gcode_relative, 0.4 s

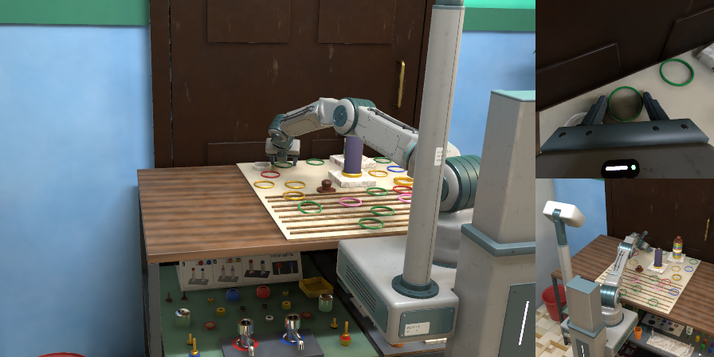R 893 153 25, 68 -24 -70, -33 -94 0, 65. Base. Camera -997 682 599, 92 -23 -31, -23 -97 3

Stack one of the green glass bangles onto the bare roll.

G91 G1 X-13.9 Y-11.1 Z47.9 A-0.1 B0.0 C-4.6 S57.4
